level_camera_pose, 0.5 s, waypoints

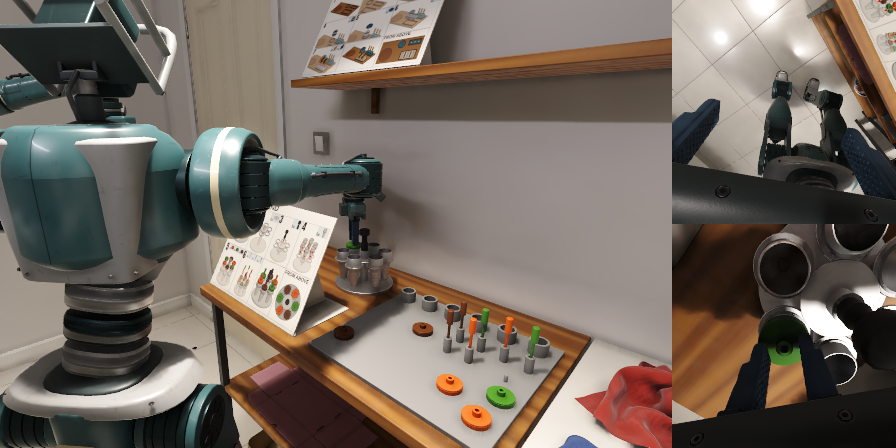R 54 378 1141, 0 100 -1, 19 -1 -98, 27. L -528 122 908, 0 100 0, 100 0 -8, 110. Base. Camera 511, 0 28 96, 100 1 0
R513595535500600499519499402027 L368530477500600500600500492110 B500500500

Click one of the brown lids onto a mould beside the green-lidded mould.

R514576528500600500519500402030
